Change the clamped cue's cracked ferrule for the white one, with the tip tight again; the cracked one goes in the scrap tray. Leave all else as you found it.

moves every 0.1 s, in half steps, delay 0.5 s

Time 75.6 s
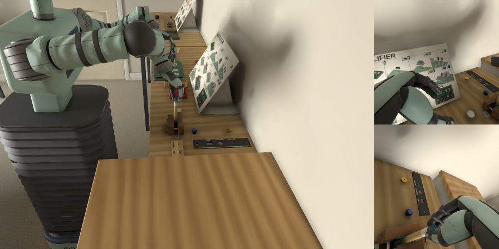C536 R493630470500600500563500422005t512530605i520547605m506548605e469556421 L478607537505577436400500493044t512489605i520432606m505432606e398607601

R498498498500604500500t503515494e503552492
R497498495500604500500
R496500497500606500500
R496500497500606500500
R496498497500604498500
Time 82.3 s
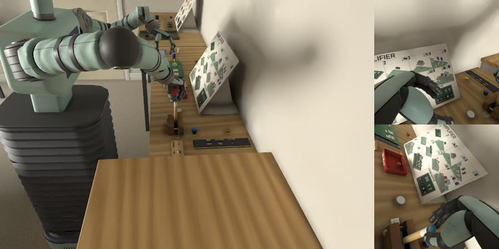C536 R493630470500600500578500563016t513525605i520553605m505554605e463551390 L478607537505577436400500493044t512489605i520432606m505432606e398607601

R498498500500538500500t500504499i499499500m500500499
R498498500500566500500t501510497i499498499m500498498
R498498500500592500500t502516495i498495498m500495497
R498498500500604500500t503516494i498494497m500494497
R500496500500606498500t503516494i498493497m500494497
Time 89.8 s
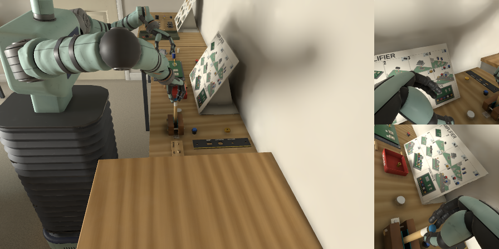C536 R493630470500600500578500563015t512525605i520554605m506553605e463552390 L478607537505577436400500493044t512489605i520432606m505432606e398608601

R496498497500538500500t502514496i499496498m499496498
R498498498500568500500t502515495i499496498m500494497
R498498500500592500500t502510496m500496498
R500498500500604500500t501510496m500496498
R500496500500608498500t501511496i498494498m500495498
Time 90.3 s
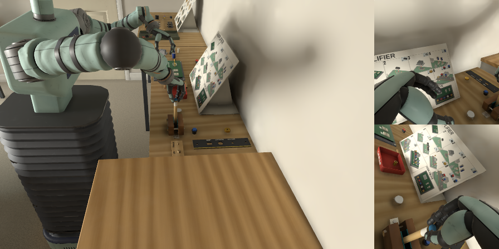C536 R493630470500600500582500557008t512528605i520548606m505549605e464552390 L478607537505577436400500493044t512489605i520432606m505432606e398607601

R500496500498608498500t502513495i498494497
R500498498498606500500t503514495m500495498
R500496498500606500500i499494498
R498496498500606500500
R498498498500606500500
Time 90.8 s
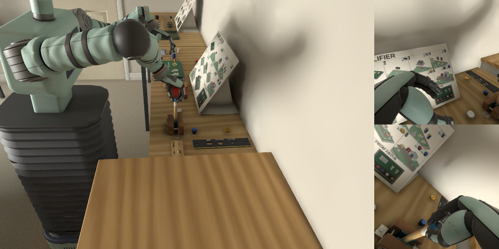C536 R493631470499600501599501484005t512531604i520548605m505549605e467551405 L478607537505577436400500493044t512489605i520432606m505432606e398607601

R500498498500606500500
R499496496500606500500e502542527
R499496496500606500500
R499498496500606500500
R499498496500604498500
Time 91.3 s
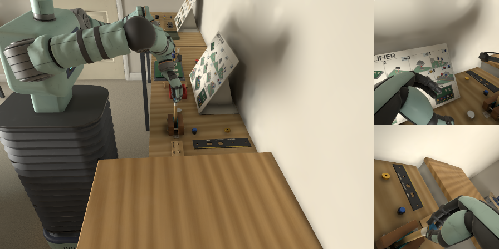C536 R493631470500600500537500407005t512531604i520548605m505548605e468555426 L478607537505577436400500493044t512489605i520432606m505432606e398607601

R498496498500604498500
R497498495502604500500
R497498495502604500500t503511496e507564440
R496498497500606500500t503510497i498495498m500496498
R497498495500606500500t503512496i498494498
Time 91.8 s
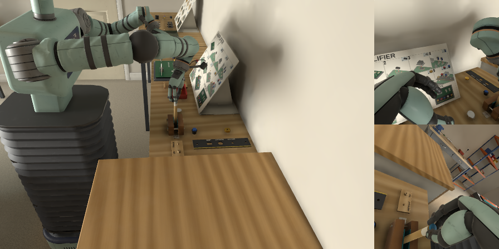C536 R493631470500600500439500421005t512531604i520548605m505548605e469565432 L478607537505577436400500493044t512489605i520432606m505432606e398607601

R496498497500606500500t502510497i498495498
R496498497500606500500t502512496i499494498e473592425
R496498497500606500500t503514495i499493497
R496498497500608500500m499495498
R496498499500606498500t503514495
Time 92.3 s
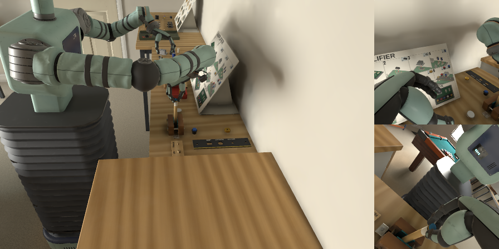C536 R493631470500600500400500509005t512531604i520548605m506548605e471580418 L478607537505577436400500493044t512489605i520432606m505432606e398607601

R496498499502606498500e450576468
R496498499502606500500
R496498499500606500500
R496496501500598500500e471540502
R498496502502560500500
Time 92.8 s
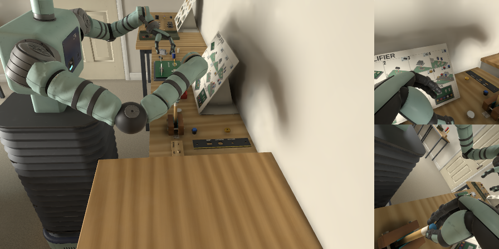C536 R493631469500600499457501590005t512531604i521548605m505548605e463604398 L478607537505577436400500493044t512489605i520432606m505432606e398607601

R498496500502520500500
hold
Rt503511496i498494498m500496498
Rt502507498i498496499m500498499
R498496500500494500500t501502500i499499500m500499500
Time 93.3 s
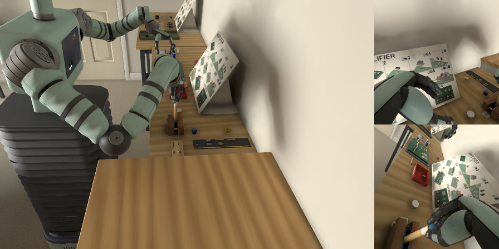C536 R493631469500600500548500588004t512531604i521548605m505548605e451620392 L478607537505577436400500493044t512489605i520432606m505432606e398607601

R498496500500486500500t499500500i501500500m500501500
R498498500500476500500t500499500i501501500m500501500
R498498500500462500500t500499499i500502499m500502499
R498498500498432500500t500498500i500503500m500503500
R498498498500406500500t500498500m500503500
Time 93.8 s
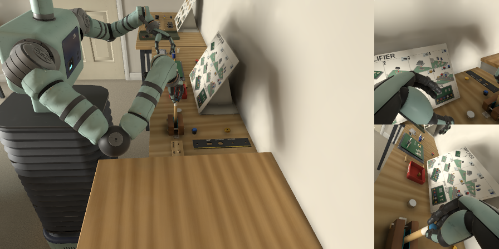C536 R493631469500600500551500586005t512531604i520549605m505548605e450621393 L478607537505577436400500493044t512489605i520432606m505432606e398607601

R500498498502396500500
R500496498500394500500t500498500i500501500
R498496500500394500500e548424546
R498496500502394500500i499501500
R498496500502394498500t501499500m501501500
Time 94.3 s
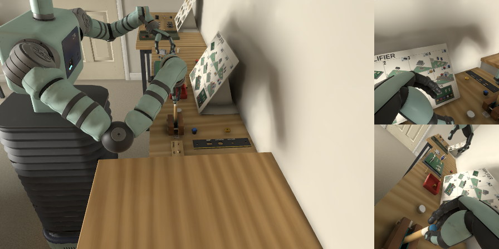C536 R493631470500600499509501600011t512528604i521551605m505551605e453617393 L478607537505577436400500493044t512489605i520432606m505432606e398607601

R498496500500394498500
R498496500500394498500
R498496500500394498500
R498496498500394500500
R496496497500394500500
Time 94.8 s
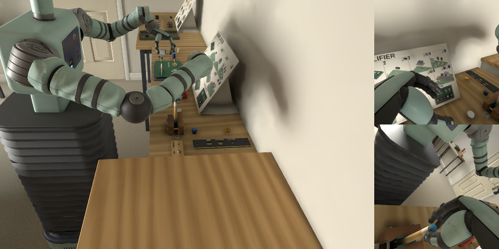C536 R493631470499600500420500560014t512526604i520553605m505553605e466598402 L478607537505577436400500493044t512489605i520432606m505432606e398607601

R496496497500392498500
R496498497500392498500e491458535
R496498497500394500500
R496498497500394500500
R496498497500394500500
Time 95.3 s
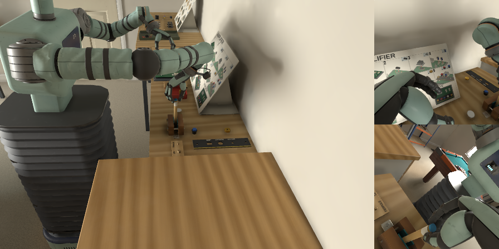C536 R493631470500600500407500464016t513525605i520553605m506553605e470575424 L478607537505577436400500493044t512489605i520432606m505432606e398607601

R496498497500394500500e499468480
R496496499500394500500
R498496498500396500500
R498496498500396500500
R496498497502396500500e500482435
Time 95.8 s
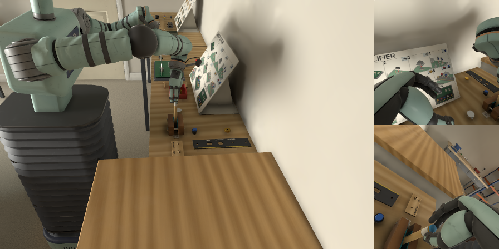C536 R493631470500600500484500401016t513525605i520553605m506554605e468562432 L478607537505577436400500493044t512489605i520432606m505432606e398607601

R496498497502396500500
R499498496502394500500
R499498496502396500500
R498498498500396500500
R498498498500396500500
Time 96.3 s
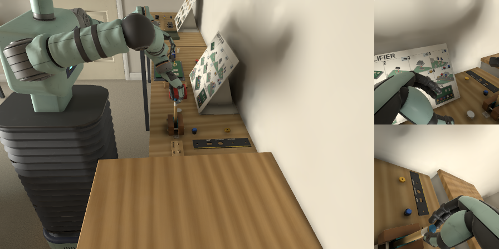C536 R493631470500600499576500435016t513525605i520553605m506554605e468552422 L478607537505577436400500493044t512489605i520432606m505432606e398607601

R501496496502404500500
R501496496504440501500
hold
hold
hold
